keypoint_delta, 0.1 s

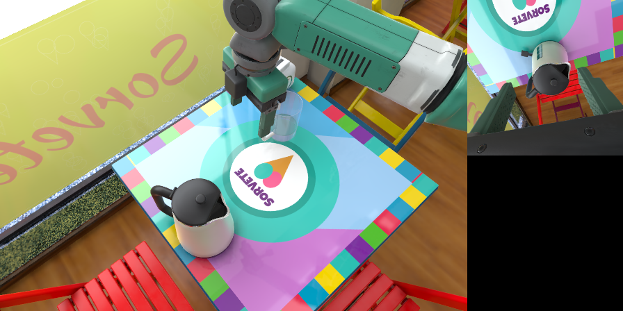R 9 484 386, -6 100 -1, 56 2 -83, 76. Base. Camera 1677, -4 85 53, 100 4 0

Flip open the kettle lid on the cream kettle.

R494536472491494499460498494 B500500500
